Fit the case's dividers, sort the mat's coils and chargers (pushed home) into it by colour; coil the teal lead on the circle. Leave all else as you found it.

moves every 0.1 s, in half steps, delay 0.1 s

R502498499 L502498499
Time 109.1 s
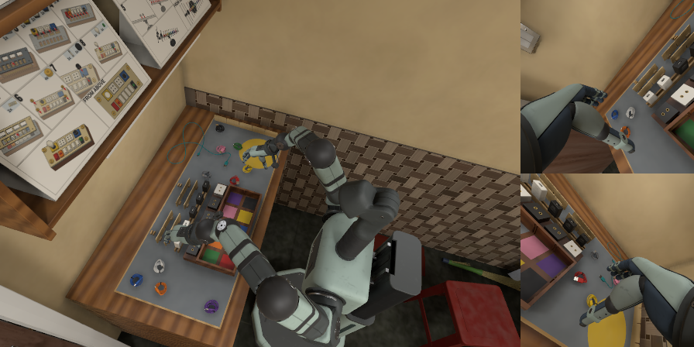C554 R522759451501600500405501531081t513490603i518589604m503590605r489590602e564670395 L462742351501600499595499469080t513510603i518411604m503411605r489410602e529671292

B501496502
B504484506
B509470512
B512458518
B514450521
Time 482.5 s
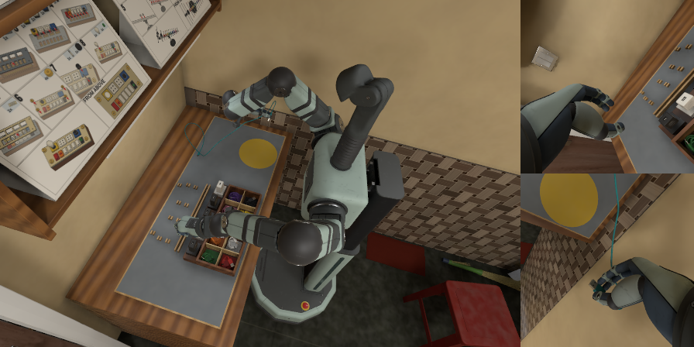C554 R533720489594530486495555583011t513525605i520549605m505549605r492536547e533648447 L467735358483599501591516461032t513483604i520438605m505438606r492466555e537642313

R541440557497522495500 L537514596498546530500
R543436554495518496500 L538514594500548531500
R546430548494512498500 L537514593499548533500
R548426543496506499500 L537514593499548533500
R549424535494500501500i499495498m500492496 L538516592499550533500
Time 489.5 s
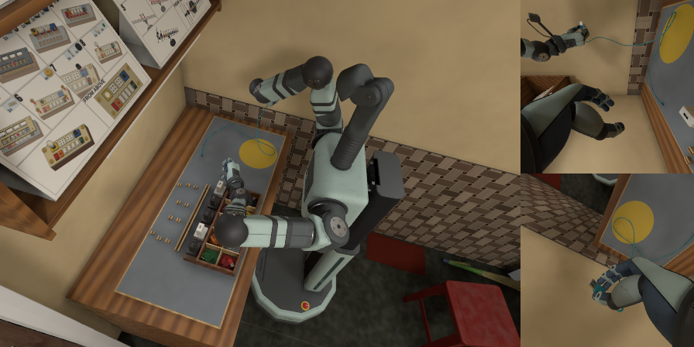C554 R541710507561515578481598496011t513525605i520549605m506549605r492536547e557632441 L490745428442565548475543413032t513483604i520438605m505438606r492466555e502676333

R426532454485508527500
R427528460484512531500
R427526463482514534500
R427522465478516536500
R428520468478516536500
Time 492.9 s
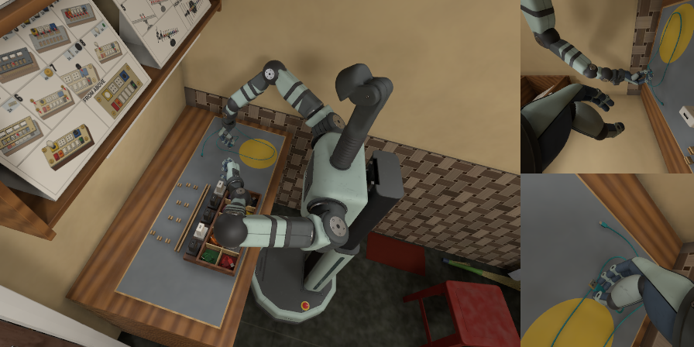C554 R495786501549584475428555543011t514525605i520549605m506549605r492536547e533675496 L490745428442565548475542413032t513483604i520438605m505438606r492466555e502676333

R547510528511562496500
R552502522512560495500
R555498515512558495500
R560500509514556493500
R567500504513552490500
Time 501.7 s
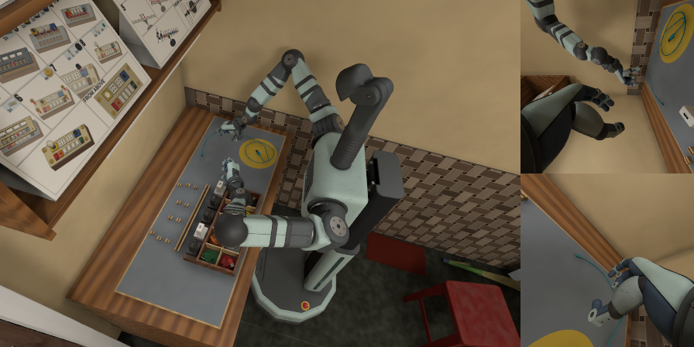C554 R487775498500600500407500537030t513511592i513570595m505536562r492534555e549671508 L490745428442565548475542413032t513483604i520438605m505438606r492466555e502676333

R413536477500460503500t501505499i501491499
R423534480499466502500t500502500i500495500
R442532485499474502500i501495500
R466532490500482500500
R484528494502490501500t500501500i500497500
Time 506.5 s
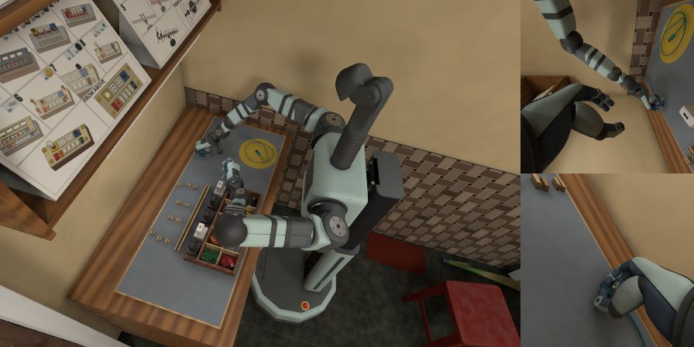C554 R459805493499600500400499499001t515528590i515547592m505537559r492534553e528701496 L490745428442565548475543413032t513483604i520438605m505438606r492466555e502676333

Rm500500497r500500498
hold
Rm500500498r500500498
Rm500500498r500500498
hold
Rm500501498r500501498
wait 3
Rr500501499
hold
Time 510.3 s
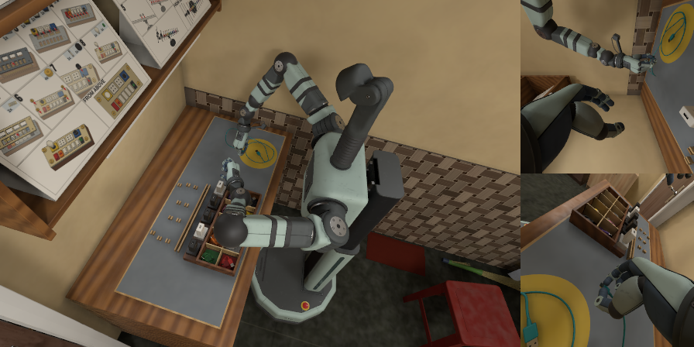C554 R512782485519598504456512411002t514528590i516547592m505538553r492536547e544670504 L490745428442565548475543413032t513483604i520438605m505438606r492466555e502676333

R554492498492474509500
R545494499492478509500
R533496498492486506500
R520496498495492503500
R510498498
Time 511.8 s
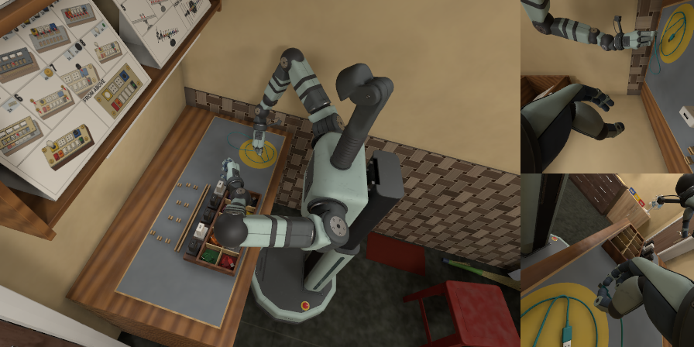C554 R532781485513599497481500402002t515527591i516546591m505538553r492536547e549667507 L490745428442565548475543413032t513483604i520438605m505438606r492466555e502676333

R568500502499488486500
R569498505497488485500t500506497i500497499e497500497
R566498508498486483500
R565498510500484482500
R564496514503484481500
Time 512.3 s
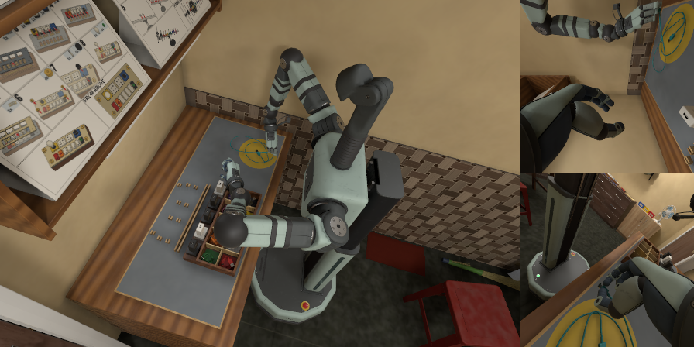C554 R550781487526597497493499400002t514527591i516546591m505538553r492536547e548667505 L490745428442565548475542413032t513483604i520438605m505438606r492466555e502676333

R560492516504484480500
R557492519506484477500
R556492520509482476500
R553490521509482476500
R550490524511484478500
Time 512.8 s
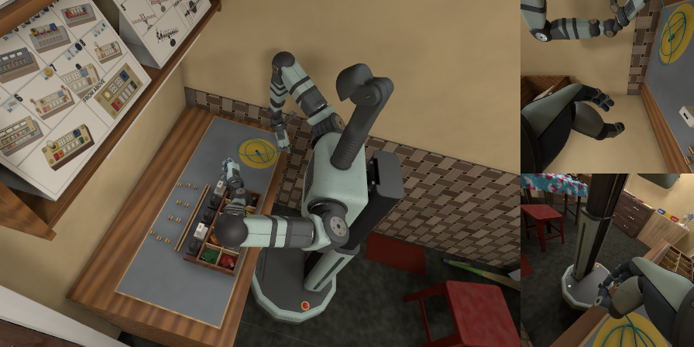C554 R567779493545589507509503400002t514527591i516546592m505538553r492536547e540668499 L490745428442565548475542413032t513483604i520438605m505438606r492466555e502676333

R551490527514484477500
R549488525514484477500
R542490522512484479500
R534492518511488483500
R525494510508492491500
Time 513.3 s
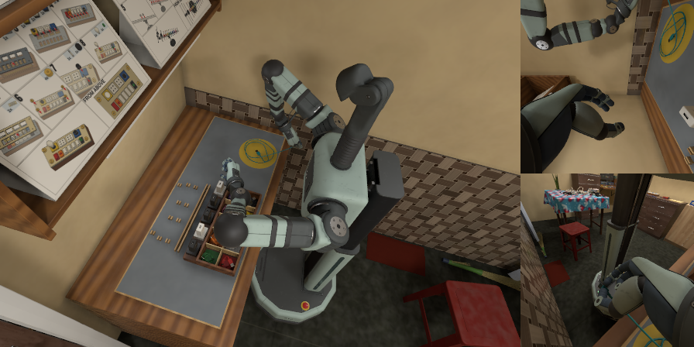C554 R580776500560576524525510404002t514528591i516546592m505538553r492536547e530673491 L490745428442565548475542413032t513483604i520438605m505438606r492466555e502676333

R516494506505494494500
R509496502
R503498500
hold
hold
R500496497497496500500
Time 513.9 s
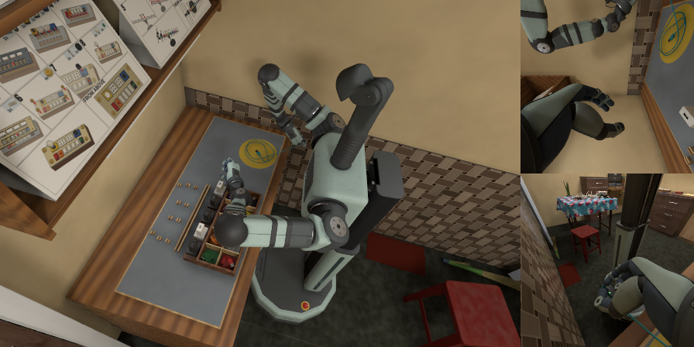C554 R584775503563572530530513406002t514528591i516546592m505538553r492536547e528674489 L490745428442565548475543413032t513483604i520438605m505438606r492466555e502676333

R498494496493492502500
R493488496489484504500
R487482497485476506500
R476478501481470505500
R465478510481466505500
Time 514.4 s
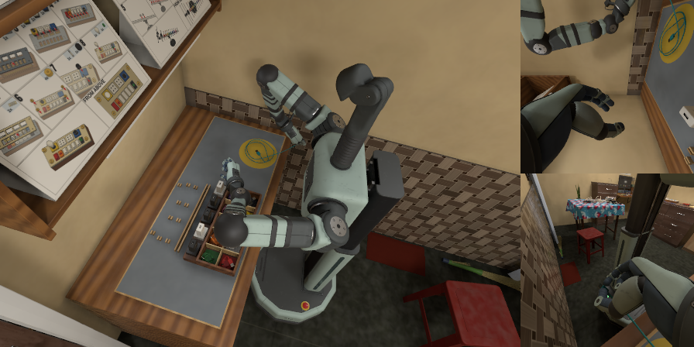C554 R582773503557576531541506409002t514528591i516546592m505538553r492536547e526673485 L490745428442565548475542413032t513483604i520438605m505438606r492466555e502676333

R455482520485470506500
R451486527489474504500
R449490533492476504500
R446492536493480505500
R444496536495482506500
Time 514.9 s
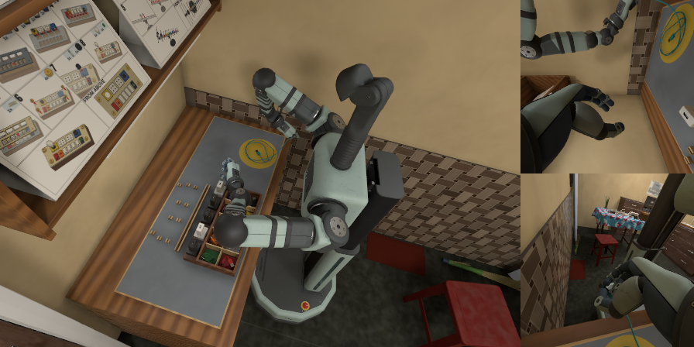C554 R569769509545583534564496423002t514528591i516546592m505538553r492536547e523670475 L490745428442565548475543413032t513483604i520438605m505438606r492466555e502676333

R444500536496482507500
R445502535498484506500
R443506534498486506500e490522497
R442512532495486506500e485530493
R443516531495486506500e486538498
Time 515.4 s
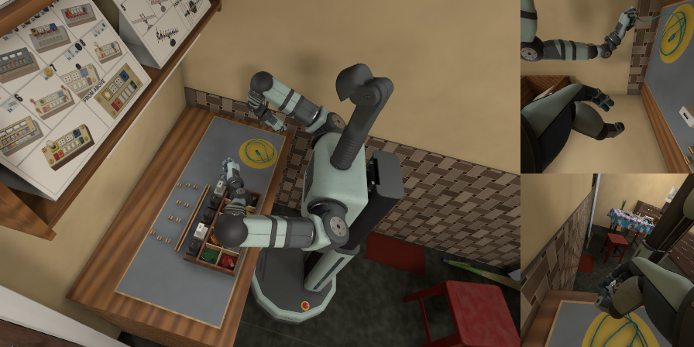C554 R552769519535586537576497435002t514528591i516546592m505538553r492536547e521673473 L490745428442565548475543413032t513483604i520438605m505438606r492466555e502676333

R444524526494486508500e489542507
R445534519492488506500e491548514
R451542512491490505500e495552519
R456548505491492505500e501550527
R463552498489494507500e507544532
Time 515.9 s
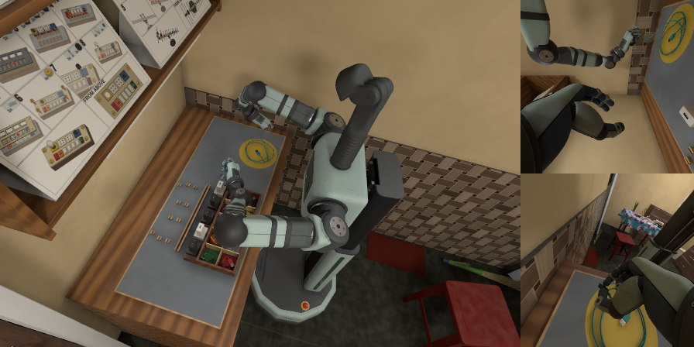C554 R536777526526590534583497444002t514528591i516546592m505538553r492536547e518685476 L490745428442565548475543413032t513483604i520438605m505438606r492466555e502676333

R470554493486496507500e507544535
R475554487486498507500
R480550483486500507500
R487542478484502510500
R494534476484502513500
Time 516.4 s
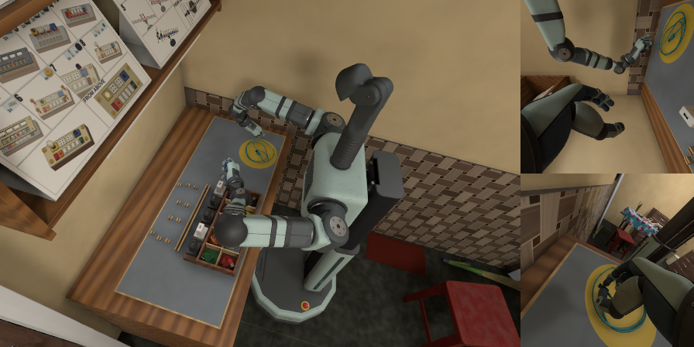C554 R527793524521595524585495448002t514528591i516546592m505538553r492536547e520697484 L490745428442565548475543413032t513483604i520438605m505438606r492466555e502676333

R501526474484502516500
R506522474483504517500
R509518476484504516500
R511516478486502514500
R510512482488502514500e505510507
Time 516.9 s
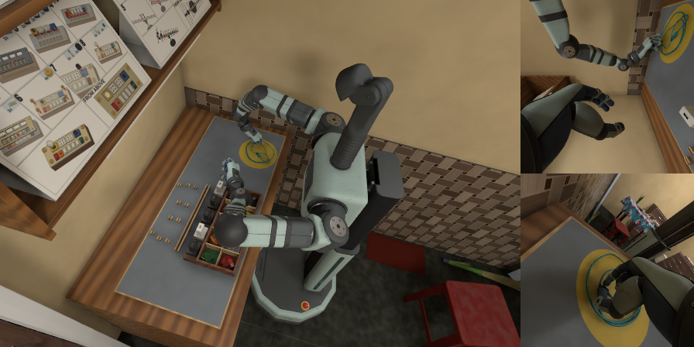C554 R527801517508599508584498446002t514528591i516546592m505538553r492536547e523699489 L490745428442565548475543413032t513483604i520438605m505438606r492466555e502676333

R509508486491502511500
R507506488495502506500
Ri501494497
R505504491497500500500
hold
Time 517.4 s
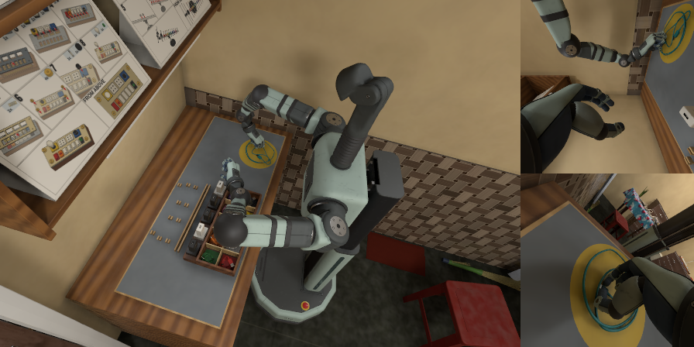C554 R528803514500600501583501445002t515527590i516546591m505538553r492536547e524700490 L490745428442565548475543413032t513483604i520438605m505438606r492466555e502676333

hold
R504502495i501496498
R504500495t500503500i500501499m500500502r500500502
R504498495500500500500t499496501i499509500m500500504r500499504
Rt499493501i498515500m500498507r500499506
R503496497t499491501i498514501m500499507r500500505
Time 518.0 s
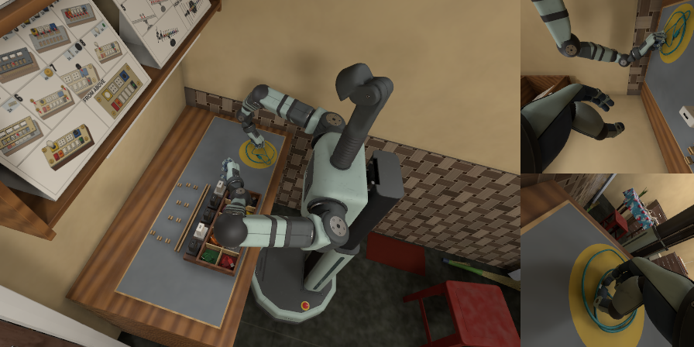C554 R528803514500600500583500445003t515527590i516548591m505537555r492535549e524700491 L490745428442565548475542413032t513483604i520438605m505438606r492466555e502676333

Rt500493500m500500506r500499505
R501494498t500496500
R503494500
R504492501
R503492503
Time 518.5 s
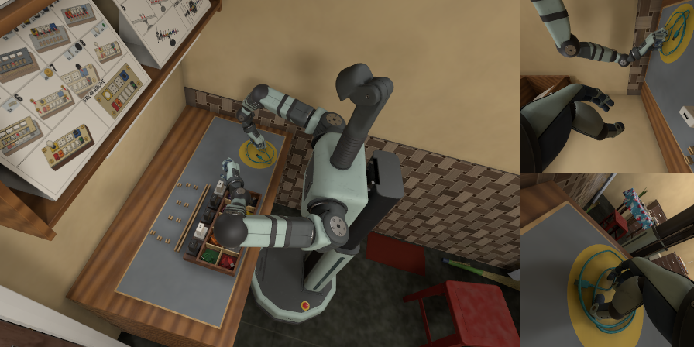C554 R528802514500600500583500445019t514517591i514561592m505537563r492534555e524699490 L490745428442565548475543413032t513483604i520438605m505438606r492466555e502676333

R503490503
R505488504
R505484504
R503480505
R502478504
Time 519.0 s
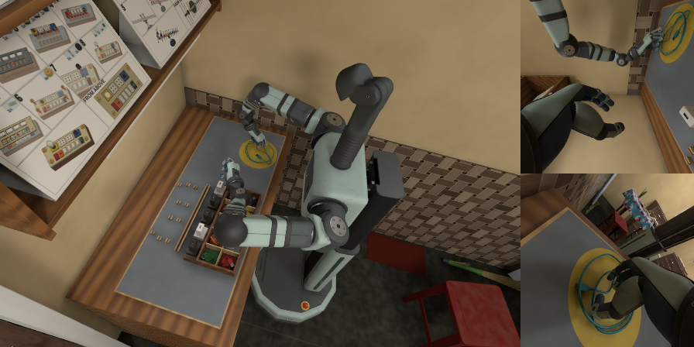C554 R529800515500600500583500445019t514517591i514561592m505537563r492534556e524697491 L490745428442565548475543413032t513483604i520438605m505438606r492466555e502676333

R503480503
R503482500
R503486500
R503492500
R501496498
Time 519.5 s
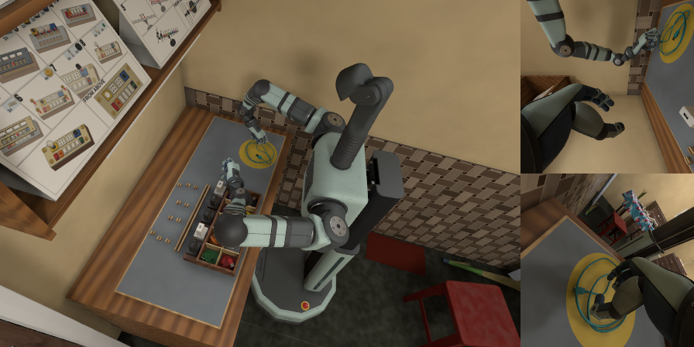C554 R529795516500600500583500445019t514517591i514561592m505537563r492534556e524693490 L490745428442565548475543413032t513483604i520438605m505438606r492466555e502676333

hold
hold
R501472493500510500500
R499442486500524500500
R496420471500544500500
R493410455500560500500
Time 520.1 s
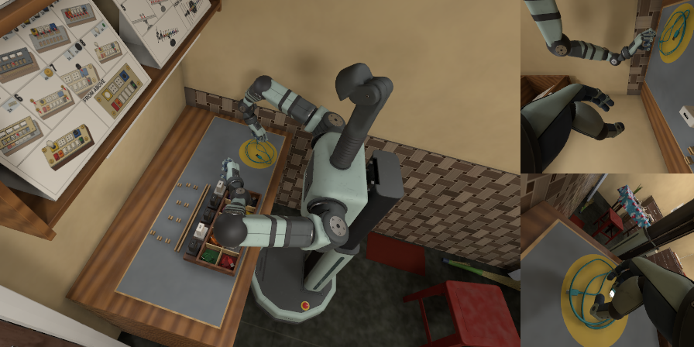C554 R529789515500600500578500438019t514517591i514561592m505537563r492534556e525687491 L490745428442565548475542413032t513483604i520438605m505438606r492466555e502676333

R491412443500572500500
R490420437500578500500
R488428436497576500500
R490434440497572500500
R493446450498560499500
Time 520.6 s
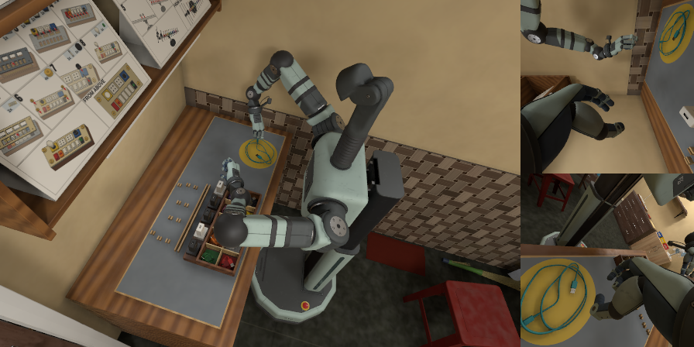C554 R526767500499600501523501403020t514517591i514561592m505537563r492534556e540662495 L490745428442565549475543413032t513483604i520438605m505438606r492466555e502676333

R495458462500544500500
R496470473500530500500
R498480480500520500500
R500488487499512502500
R501492493499506502500
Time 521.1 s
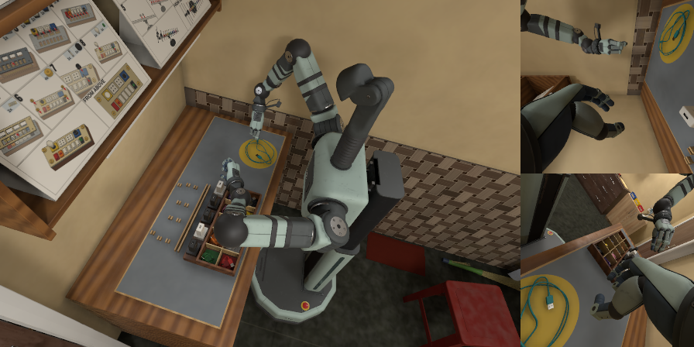C554 R524757491500600501484501401020t514517591i514561592m505537563r492534556e550650493 L490745428442565548475543413032t513483604i520438605m505438606r492466555e502676333

R501496496500502500500
R501498498
hold
hold
hold
R507482498500516500500t499497500i499503500 L497494472499492494500t500503500i500497500m500497500
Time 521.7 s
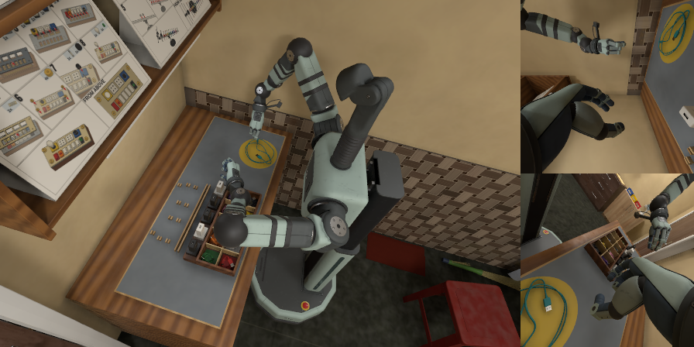C554 R524756490500600500481500402020t514517591i514561592m505537563r492534556e551649493 L490745428442565548475543413032t513483604i520438605m505438606r492466555e502676333

R508464499500534500500t498494500i499507500 L491490443499480486500t500507500i500493500m500493500e517484449
R511456496500540500500t499491502i499510502 L485482415499470479500t500510500i500490500m500490500
R512454495500542500500t499489506i499510505e538466480 L479480397498462475500t500511500i500489500m500489500
R511454496500544500500t500488510i500511510e523466467 L476480391497458472500t500512500i500489500m500489500
R508456499500544500500t500489511i500508511e509470455 L474480390499456470500t500512500i500489500m500489500
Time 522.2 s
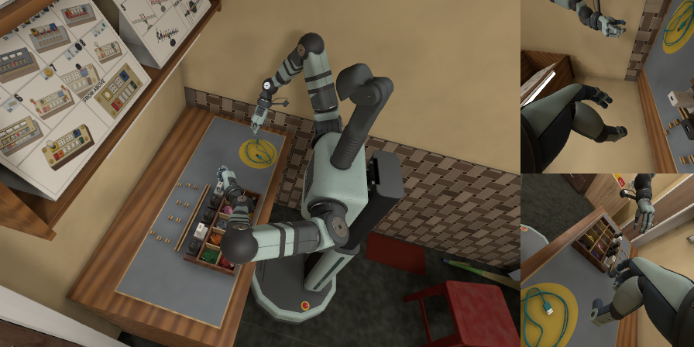C554 R526748490500600500454500411033t513508593i512571594m505537563r492534556e560642490 L486742411443574535501543410051t513492604i520429606m505428606r492466555e509669319

R507458501500544500500t500489508i500508508e501472449 L473480392499456470500t500512500i500490500m500489500
R508458499499542502500t501490503i501509502e496474445 L472480390496456471500t500511498i500492499m500489499
R510460498499540502500t500493499i500507499e495478446 L474480390496456471500t500507499i500494499
R508464499500534500500t500496499e497482451 L473478389497456469500i500496499
R506478499500520500500i500502499e497490469 L473478389497456469500i500497499e573446496
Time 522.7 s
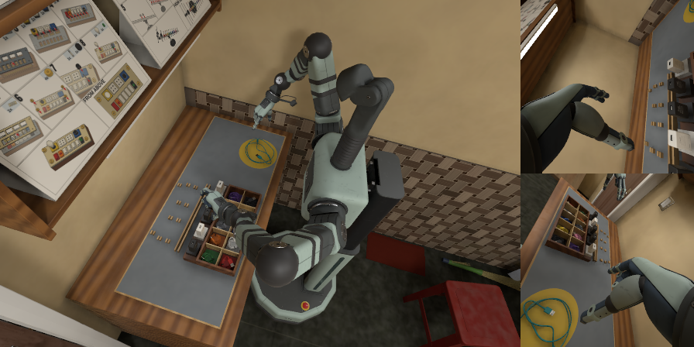C554 R527736490500600500422500437057t513492604i513587605m505537563r492534556e562634476 L480737380456589513548535420080t513509604i520414605m505412605r492466555e529654305

R503492500e498498490 L471480388496456471500
L472480390496456471500
Ri500503499 L472480396496458473500
L478482414497466479500
R503500500 L486488436498478483500e511474530
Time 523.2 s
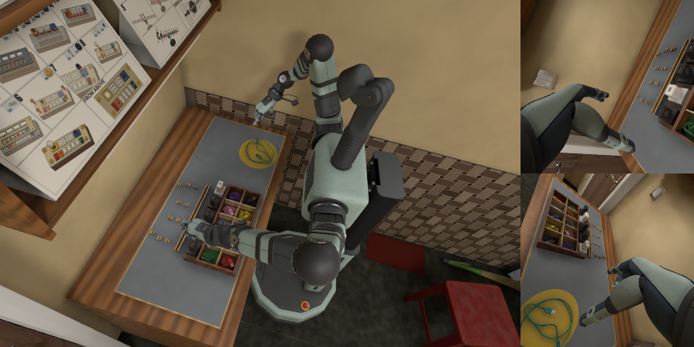C554 R528733490500600500417500444059t513490603i513585605m505537563r492534556e562633472 L473733350481598499583516447080t513511603i520413605m505411605r492466555e546643304

L494494466499488492500e502476535
L499496492
hold
hold
hold
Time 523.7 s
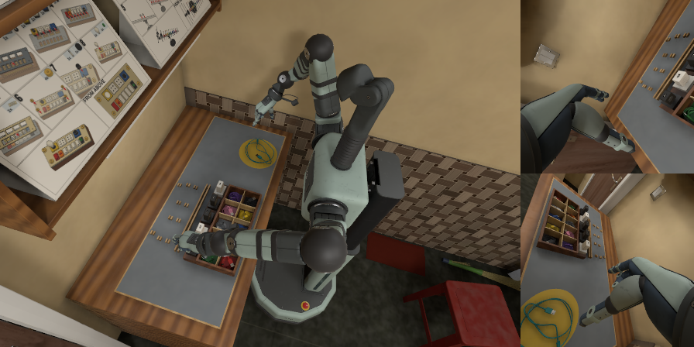C554 R528733490500600500417500444060t513490603i513587604m505537563r492534556e562633472 L471731341489599496589509456080t513511603i520413605m505411605r492466555e548639308

hold
hold
hold
hold
hold
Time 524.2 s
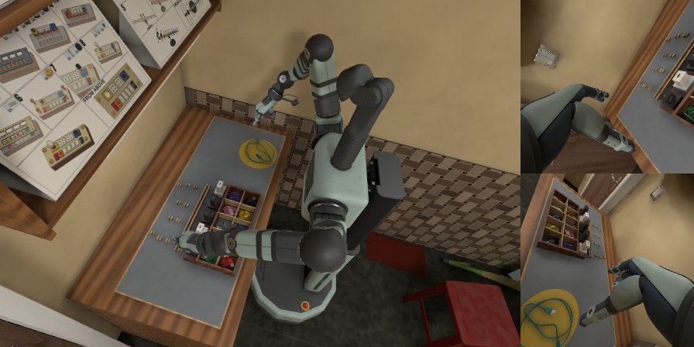C554 R528733490500600500417500444060t513490603i513587604m505537563r492534556e562633472 L471731341488599496589509456080t513511603i520413605m505411605r492466555e548639309

hold
hold
hold
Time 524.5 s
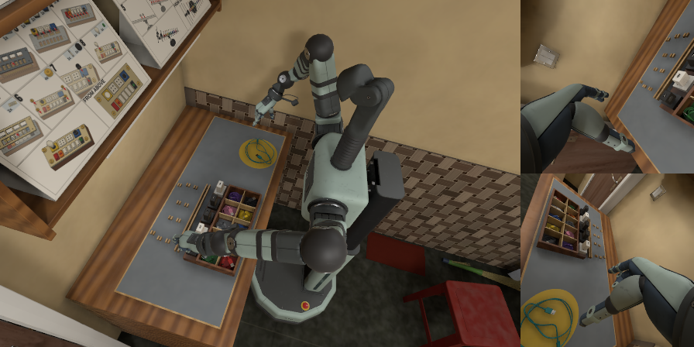C554 R528733490500600500417500444060t513490603i513587604m505537563r492534556e562633472 L471731341488599496589509456080t513511603i520413605m505411605r492466555e548639309

hold
hold
hold
hold
hold
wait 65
done
